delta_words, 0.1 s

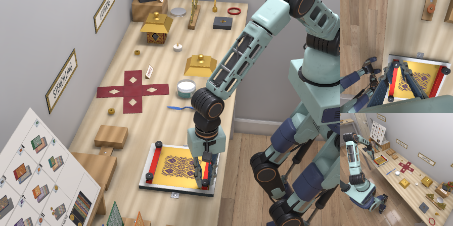R 74 1108 1064, -1 100 0, -97 -1 -23, 22. Base. Camera 1157, -2 63 78, 100 3 0

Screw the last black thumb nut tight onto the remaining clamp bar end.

R cw 27 close 12 B500500500
